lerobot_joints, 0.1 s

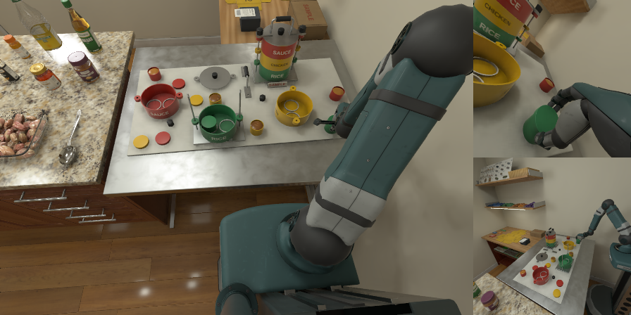R joints 32 35 130 -36 0, 502 -260 66, 20 -13 -97, 82 -52 24, 54, tips 16 12 125, 24 81 125, 6 81 125. Torso joints 712. Base. Head -4 62. Camera 4 168 764, 46 -3 -88, -7 -100 0
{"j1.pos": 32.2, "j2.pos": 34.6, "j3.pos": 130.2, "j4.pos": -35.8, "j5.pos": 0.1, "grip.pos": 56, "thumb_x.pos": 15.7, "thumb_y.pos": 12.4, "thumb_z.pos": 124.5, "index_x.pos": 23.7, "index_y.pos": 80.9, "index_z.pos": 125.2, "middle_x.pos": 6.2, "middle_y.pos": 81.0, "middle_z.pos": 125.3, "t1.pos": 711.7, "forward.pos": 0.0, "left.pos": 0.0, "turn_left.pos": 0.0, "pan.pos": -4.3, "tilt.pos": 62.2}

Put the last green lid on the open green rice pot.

{"j1.pos": 32.2, "j2.pos": 33.9, "j3.pos": 126.0, "j4.pos": -24.3, "j5.pos": -0.1, "grip.pos": 41, "thumb_x.pos": 16.4, "thumb_y.pos": 24.4, "thumb_z.pos": 123.5, "index_x.pos": 23.0, "index_y.pos": 74.8, "index_z.pos": 124.7, "middle_x.pos": 6.3, "middle_y.pos": 74.7, "middle_z.pos": 124.3, "t1.pos": 711.7, "forward.pos": 0.2, "left.pos": 0.0, "turn_left.pos": 0.0, "pan.pos": -4.2, "tilt.pos": 62.2}
